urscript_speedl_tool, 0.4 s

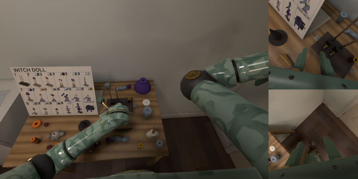R 458 306 257, 16 94 29, 89 -1 -46, 52. L -142 579 301, -40 77 49, 78 1 62, 32. Base. Head -3 52. Camera 680, 0 79 61, 100 0 0

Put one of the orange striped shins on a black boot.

speedl(in_tool([0.000, 0.000, 0.000, 0.00, 0.00, 0.00]), a=5) # right
rq_move(134) # right
speedl(in_tool([0.009, -0.267, 0.017, -0.24, -0.18, 0.32]), a=5) # left
rq_move(165) # left
set_base([0.000, 0.000, 0.000])
set_head([0.00, 0.00])
